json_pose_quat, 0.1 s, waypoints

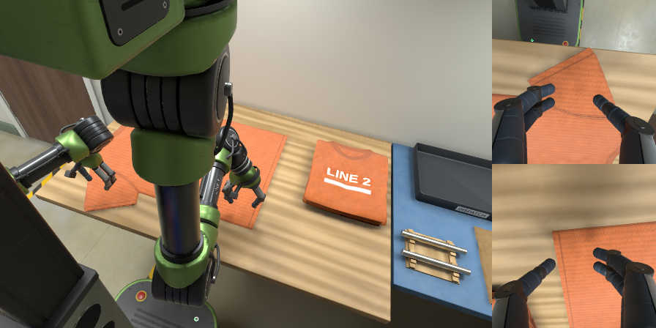R 355 -238 92, 3 0 -100, -1 100 0, 56, tips 0 -37 146, 12 36 147, -12 36 147. L 258 220 88, 3 -1 -100, -1 100 -1, 57, tips 0 38 146, 12 -36 147, -12 -36 147. Base. Camera -186 -394 843, 67 19 -72, 33 -94 6
{"right": {"position": [0.355, -0.238, 0.092], "rotation": [0.013, -0.006, 1.000, 0.000], "gripper": 0.056, "thumb": [0.000, -0.037, 0.146], "index": [0.012, 0.036, 0.147], "middle": [-0.012, 0.036, 0.147]}, "left": {"position": [0.258, 0.220, 0.088], "rotation": [0.015, -0.004, 1.000, -0.003], "gripper": 0.057, "thumb": [0.000, 0.038, 0.146], "index": [0.012, -0.036, 0.147], "middle": [-0.012, -0.036, 0.147]}, "base": [0.000, 0.000, 0.000]}

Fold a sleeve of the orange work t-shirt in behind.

{"right": {"position": [0.341, -0.240, 0.082], "rotation": [0.000, -0.006, 1.000, -0.001], "gripper": 0.044, "thumb": [0.000, -0.030, 0.146], "index": [0.012, 0.030, 0.147], "middle": [-0.012, 0.030, 0.147]}, "left": {"position": [0.237, 0.224, 0.082], "rotation": [0.004, -0.003, 1.000, -0.001], "gripper": 0.045, "thumb": [0.000, 0.031, 0.146], "index": [0.012, -0.030, 0.147], "middle": [-0.012, -0.030, 0.147]}, "base": [0.000, 0.000, 0.001]}
